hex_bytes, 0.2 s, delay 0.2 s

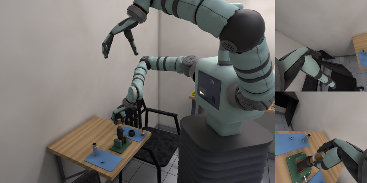R -124 558 945, -1 100 -3, -100 -1 6, 24, tips 12 19 105, 21 56 106, 5 56 105. L -57 109 628, 0 100 0, 98 0 20, 81, tips 13 10 103, 18 -89 104, 3 -90 105. Base. Camera 722, -1 36 93, 100 3 0

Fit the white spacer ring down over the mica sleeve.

8017FA84B800800800E3C800800800800800800800800800800800800800800800000800800800800800800800800800800800800
